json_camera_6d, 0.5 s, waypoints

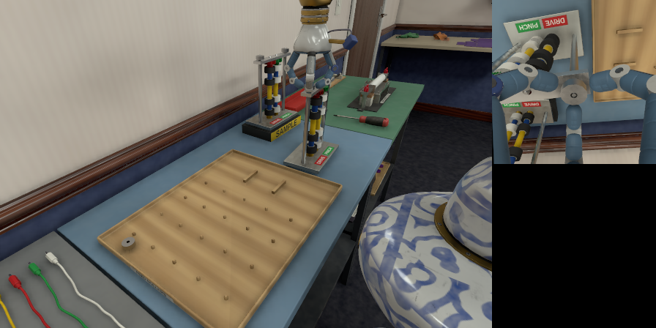R 157 -186 698, 4 85 52, -95 20 -24, 35, tips 0 -26 133, 22 12 132, -22 13 133. Base. Camera 1220, -4 -85 -52
{"arm": {"position": [0.157, -0.186, 0.698], "rotation": [0.310, 0.486, -0.817, -0.950, 0.197, -0.244], "gripper": 0.035, "thumb": [0.000, -0.026, 0.133], "index": [0.022, 0.012, 0.132], "middle": [-0.022, 0.013, 0.133]}, "base": [0.000, 0.000, 0.000]}

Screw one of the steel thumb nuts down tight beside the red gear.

{"arm": {"position": [0.157, -0.187, 0.698], "rotation": [0.950, 0.128, -0.283, -0.308, 0.505, -0.806], "gripper": 0.035, "thumb": [0.000, -0.026, 0.133], "index": [0.023, 0.013, 0.132], "middle": [-0.023, 0.013, 0.132]}, "base": [0.000, 0.000, 0.000]}
